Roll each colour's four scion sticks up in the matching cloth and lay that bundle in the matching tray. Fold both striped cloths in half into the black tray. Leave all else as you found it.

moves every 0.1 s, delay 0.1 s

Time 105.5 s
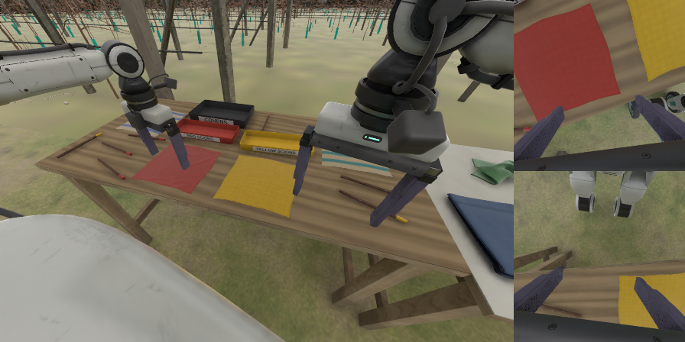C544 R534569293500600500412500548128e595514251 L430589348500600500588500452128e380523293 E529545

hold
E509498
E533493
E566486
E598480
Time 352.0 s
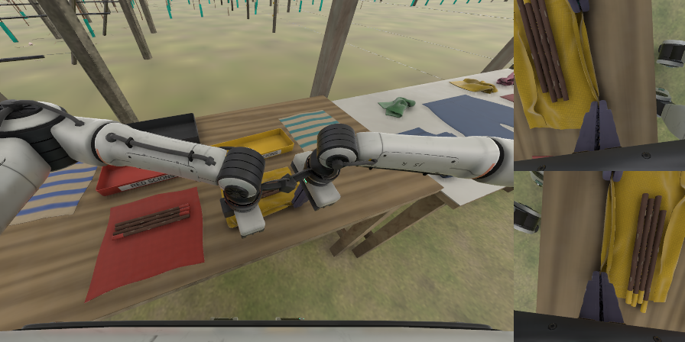C549 R529615315494599515467484593002e606544284 L490615299494599516534517407013e419539297 E500549

R501501498498500499500 L501501498498500499500
R501501497498500499516 L501500497498500499512
R501501496498500499500 L501500496498500499500
R501500496498500499500 L501501496497500499500
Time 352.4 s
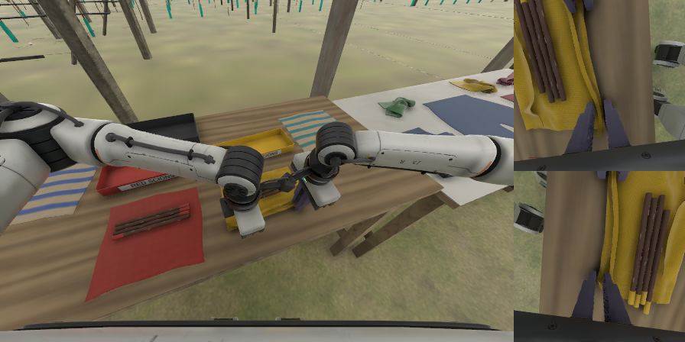C549 R530616313496599513467487593018e605544285 L490615298496599513534513407018e419540297 E500549

R502502495495500498500 L502502495495500499500
R502503493493500498500 L502503493493500498500
R503502492494500498500 L503502492494500498500
R503501491496500499500 L503501491496500498500
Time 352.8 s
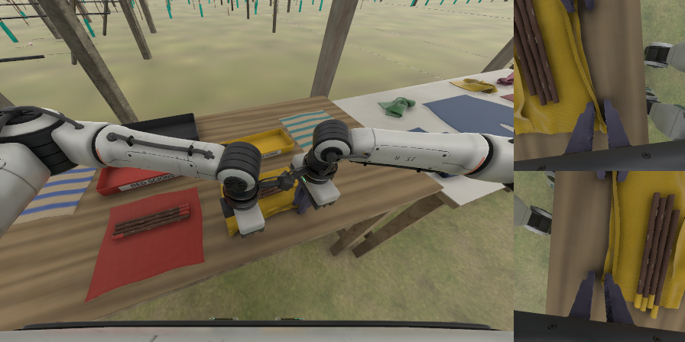C549 R531616310498600504467495594018e604544286 L491616295498600504534505406018e418542296 E500549

R503500490498500499500 L504500490
R504500489499500499500 L504501490499500500500
R504500489499500500500 L504501490499500500500
R504501489498500500500 L503500490
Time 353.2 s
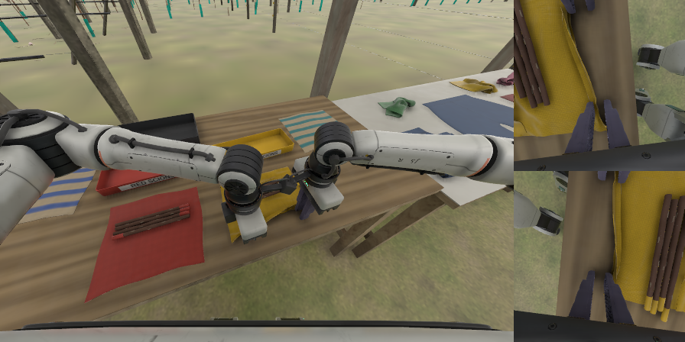C549 R532617305499600502466498594018e605544285 L493617290499600502534502406018e419543297 E500549

R503501491 L503500491499500499500
R503500493499500499500 L502500493498500499500
R503497496 L501498496
R502494499 L500495499
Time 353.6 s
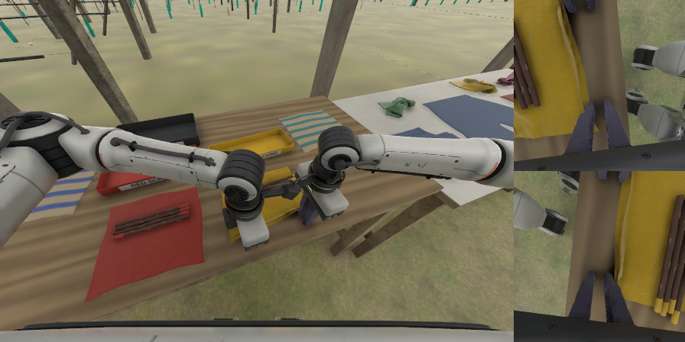C549 R534616303500600500466500594018e606544284 L494616288500600500534500406018e419543297 E500549

R503488502 L500488501
R503482503 L499483501
R503483504 L497482502e497486500
R504488507500499500497e500492500 L496485503500500500504
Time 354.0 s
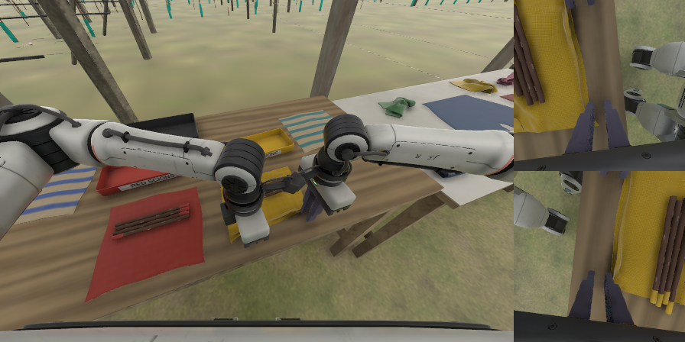C549 R535610304500600501466499594018e607541283 L493610288500600500534500406018e418539297 E500549

R504492511e501491500 L494488503
R504494515500498500500e499494501 L491490503500500500506
R504496518 L488491504
R505496522500498500497 L486491505
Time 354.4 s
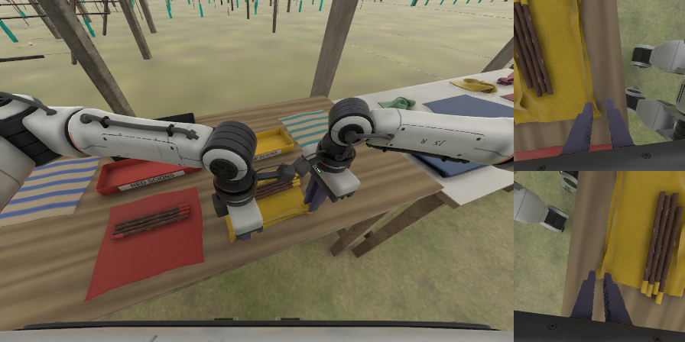C549 R537607310500600500464500593015e607538284 L489605290500600500534500406024e414536296 E500549

R505496525500498500500 L484492505
R504497526500498500500 L483493505500500500505
R503498526 L483494505
R503498526500498500497 L484494506
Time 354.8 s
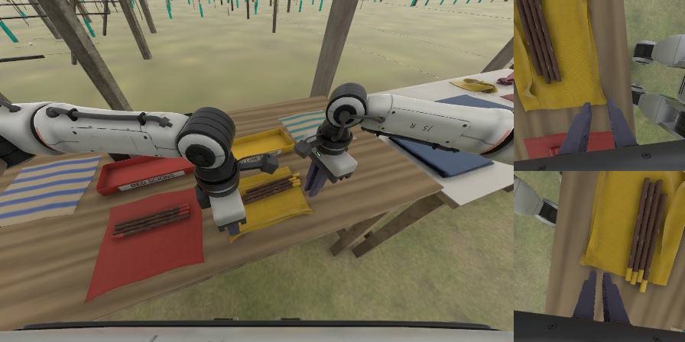C549 R539605323500600499461501592007e605538286 L481601292501600500534500406029e406534293 E500549

R503499525 L486495506500500501500
R503500524501498500500 L487495506
R503501523 L488496506
R503501522501499500500 L488497506
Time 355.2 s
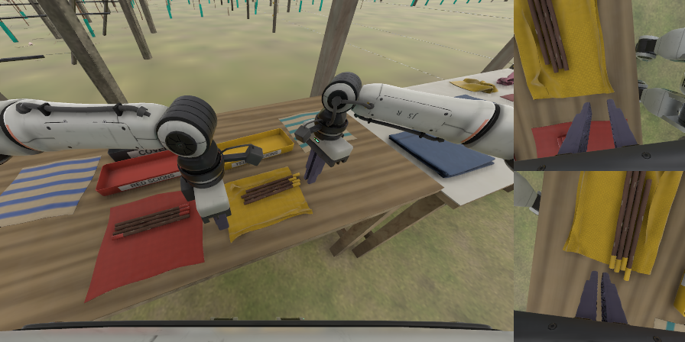C549 R540605333500600500459500591007e601538288 L475599295500600500534500406029e401533290 E500549

R502502522501499500500 L489497506
R502503522500498500493 L489497507
R502505522 L489497507
R502505522501499499500 L489498508
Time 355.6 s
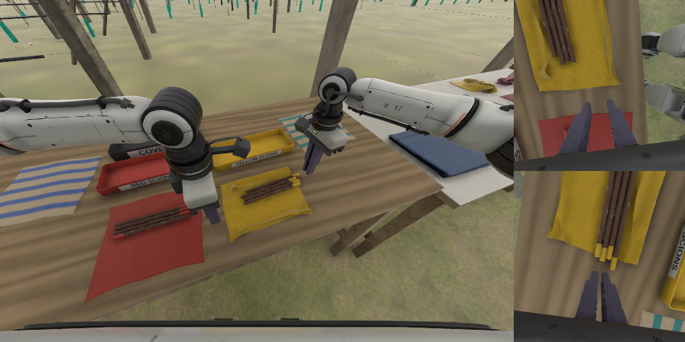C549 R541607342499600499457501590000e596539291 L471598297500600500534500406029e396533287 E500549

R501506521501498499500 L490499508
R501506520 L491499507
R501504513 L495499505
L498500502
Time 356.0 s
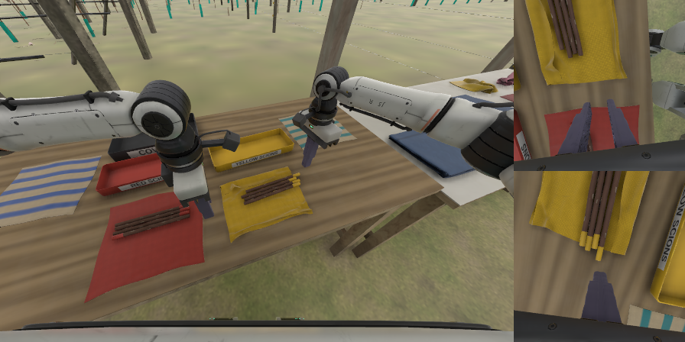C549 R541609350500600499455501590000e590540294 L467597300500600500534500406029e394533285 E500549

hold
hold
R501508492500503500500
R503516486500507500500
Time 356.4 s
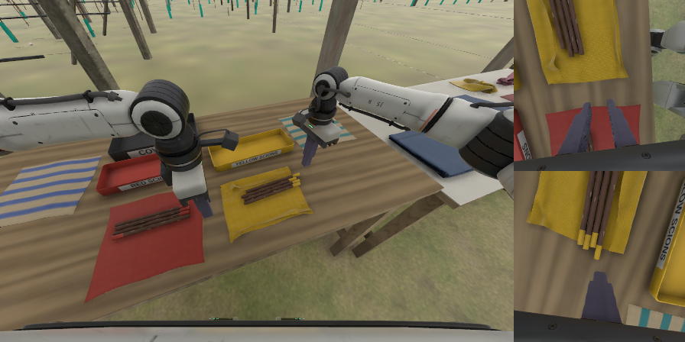C549 R542611348500600500458500591000e591540293 L467598300500600500534500406029e394533285 E500549

R503516487500507500500
R500511492500505501500
R496508496500503501500
R493505498
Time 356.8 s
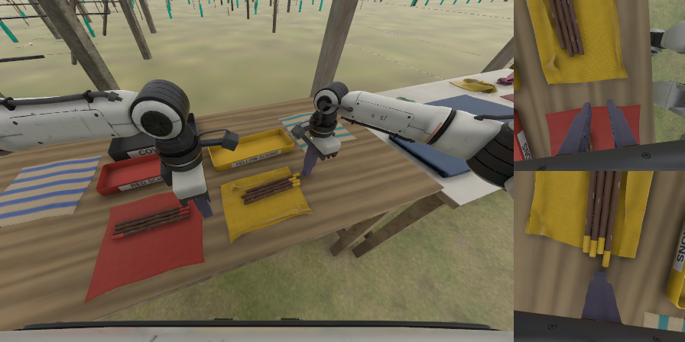C549 R541616345499600500465500594000e594543291 L467598300500600500534500406029e394533285 E500549

R490502497
R488501496
R486500494
R485500494
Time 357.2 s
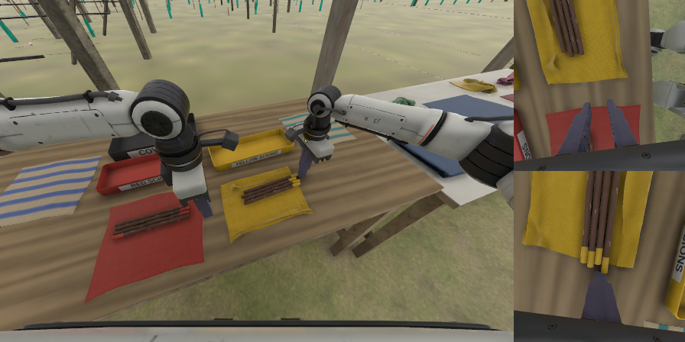C549 R536616343500600500465500594000e592543292 L467598300500600500534500406029e394533285 E500549

R484500494
R485500494
R487500495
R490500496
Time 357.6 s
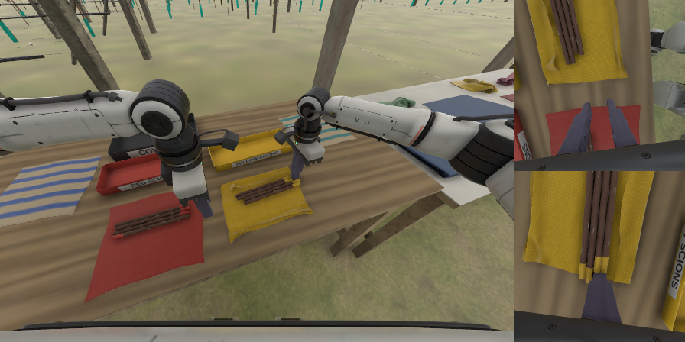C549 R530616340500600500465500594000e589544294 L467597300500600500534500406029e394533285 E500549

R499500499
R508499503
R519499507
R526499507
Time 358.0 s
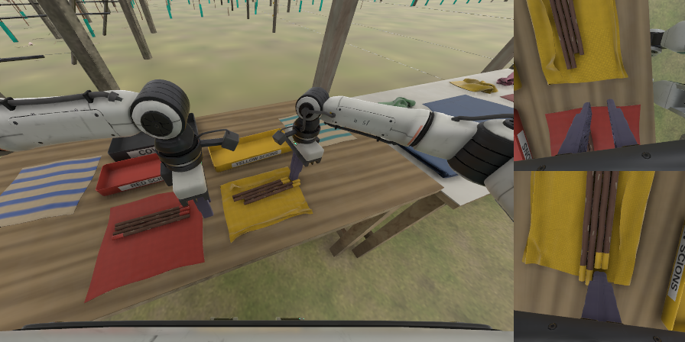C549 R533616342500600500465500594000e590544293 L467598300500600500534500406029e394533285 E500549

R522500497
R514501486
R505501485
R498500490
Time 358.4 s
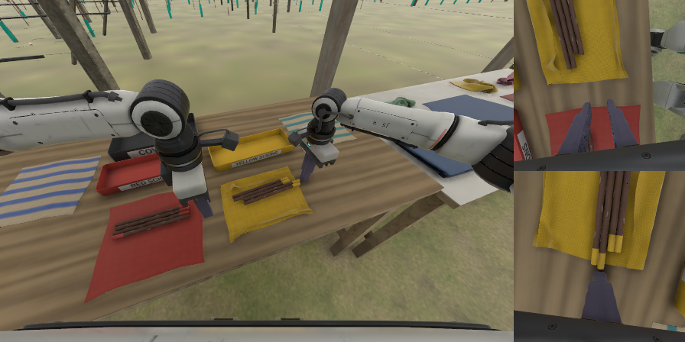C549 R539616338499600500465500594000e597544290 L467597300500600500534500406029e394533285 E500549

R491500493
R486500493
R483500494
R483500495
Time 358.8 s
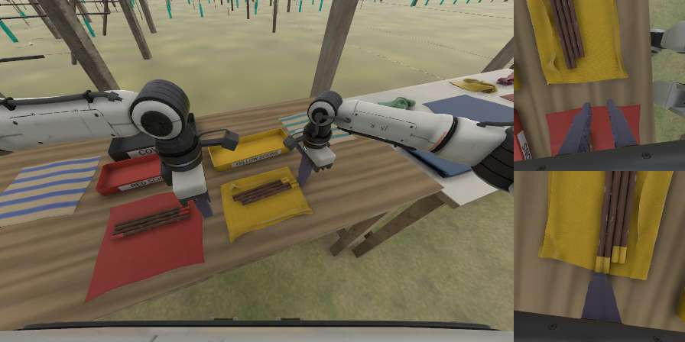C549 R534616335500600500465500593000e595544291 L467598300500600500534500406029e394533285 E500549

R488500497
R494499499500500500510
R500493504500500500508
R503486508500501500515
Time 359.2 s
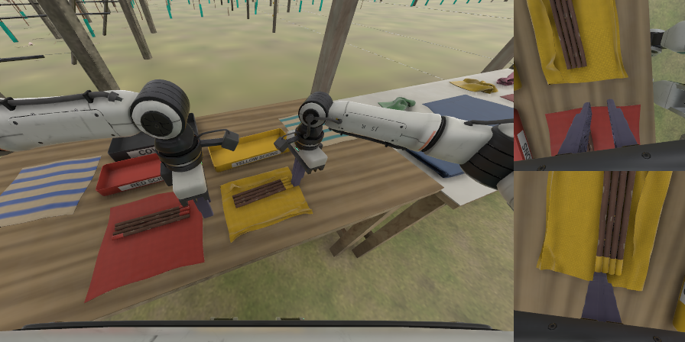C549 R531615335500600500465500594010e593543292 L467597300500600500534500406029e394533285 E500549

R500484511
R495485513500501500514
R489486515
R486487515
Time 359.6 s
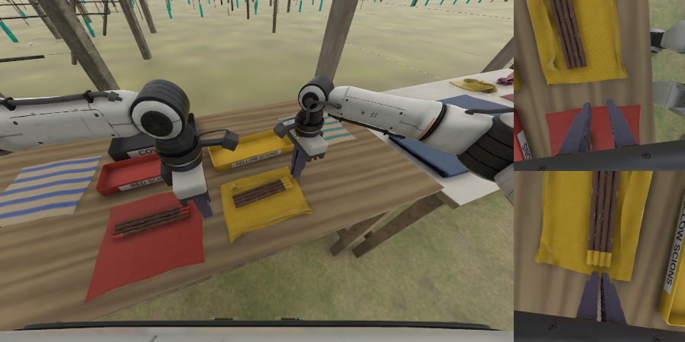C549 R529608340500600500466500594024e588540294 L467597300500600500534500406029e394533285 E500549

R490492509
hold
hold
hold
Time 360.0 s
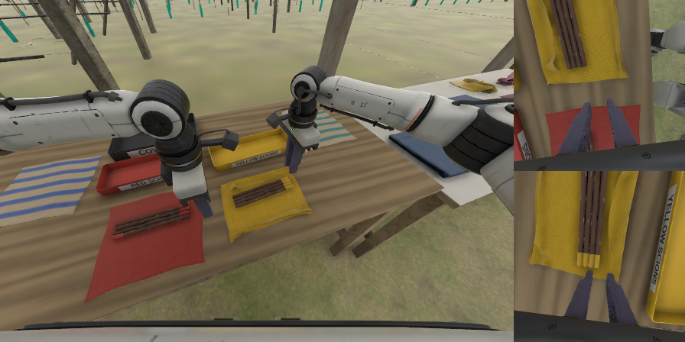C549 R526606343500600500466500594024e585539296 L467597300500600500534500406029e394533285 E500549

hold
hold
L509503502
L518507504500500500497
L521509505
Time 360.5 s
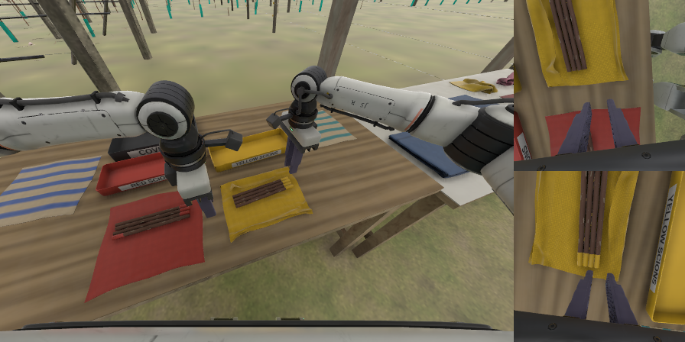C549 R527606343500600500466500594024e585539296 L472600301500600500534500406029e397534288 E500549

L520509505
L519510504
L518511504500500499496
L517512503
